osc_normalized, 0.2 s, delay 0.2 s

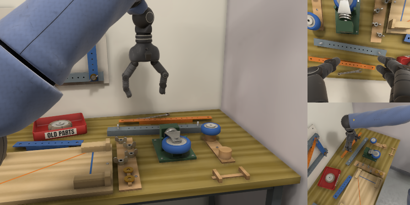R 636 -673 172, 1 -1 -100, 14 99 -1, 105, tips 0 -65 177, 15 63 178, -15 63 178. Base. Camera -316 -415 434, 91 -28 -30, -30 -95 -2

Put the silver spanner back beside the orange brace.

[0.000, 0.000, 0.000, 0.000, 0.000, 0.000, -0.39, 0.000, 0.000, 0.000, 0.000, 0.000, 0.000, 0.000, 0.000, 0.000, 0.000, 0.000, 0.000]
